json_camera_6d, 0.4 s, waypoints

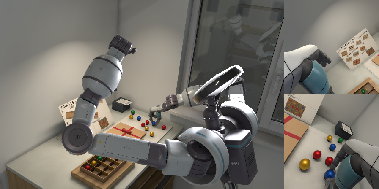R 93 210 2086, -11 89 45, -70 -39 59, 13, tips 21 35 153, 24 81 155, 9 54 86. L -189 -56 1368, -7 91 42, 77 32 -55, 119, tips 21 14 152, 30 -130 154, 6 -130 154. Base. Camera 1971, 7 -90 -42
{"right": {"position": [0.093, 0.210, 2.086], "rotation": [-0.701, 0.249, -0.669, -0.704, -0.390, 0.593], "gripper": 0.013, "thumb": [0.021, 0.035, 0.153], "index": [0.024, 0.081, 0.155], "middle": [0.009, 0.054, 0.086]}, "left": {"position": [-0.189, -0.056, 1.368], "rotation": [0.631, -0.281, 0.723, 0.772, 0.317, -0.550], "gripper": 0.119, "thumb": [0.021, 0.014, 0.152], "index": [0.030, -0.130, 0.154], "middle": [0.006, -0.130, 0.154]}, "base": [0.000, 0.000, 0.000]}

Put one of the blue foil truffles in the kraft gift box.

{"right": {"position": [0.069, 0.178, 2.028], "rotation": [-0.742, 0.226, -0.631, -0.661, -0.400, 0.635], "gripper": 0.000, "thumb": [0.022, 0.038, 0.152], "index": [0.023, 0.079, 0.154], "middle": [0.009, 0.054, 0.084]}, "left": {"position": [-0.189, -0.056, 1.367], "rotation": [0.631, -0.281, 0.723, 0.772, 0.317, -0.550], "gripper": 0.119, "thumb": [0.021, 0.014, 0.152], "index": [0.030, -0.130, 0.154], "middle": [0.006, -0.130, 0.154]}, "base": [0.000, 0.000, 0.000]}
